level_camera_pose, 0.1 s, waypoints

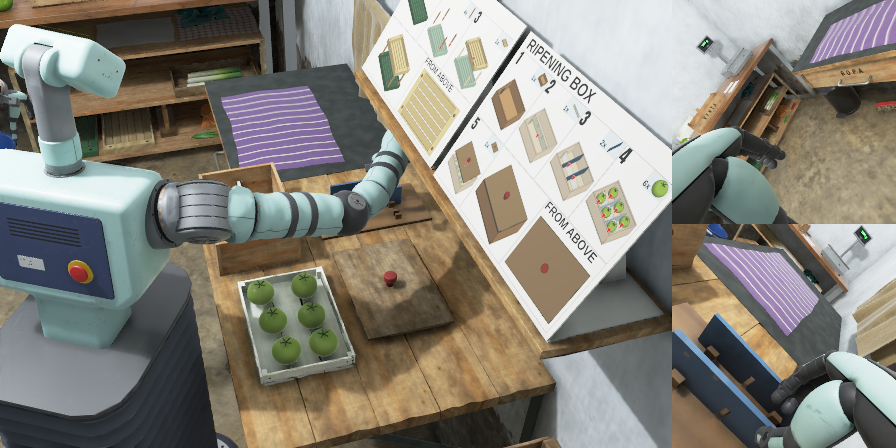R 109 1065 1473, 0 100 0, -27 0 96, 24, tips 13 21 104, 18 58 105, 3 57 105. L -736 891 1466, 1 100 0, -15 0 -99, 81, tips 12 8 104, 18 -87 105, 3 -87 106. Base. Camera 1149, 0 63 78, 100 0 0
R527766618500600500473500596024t500500500i500500500m500500500 L316723616501600500485500401081t500500500i500500500m500500500 B500500500

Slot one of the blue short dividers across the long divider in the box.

R527771618500600500473500596024 L316723616501600501485501401081
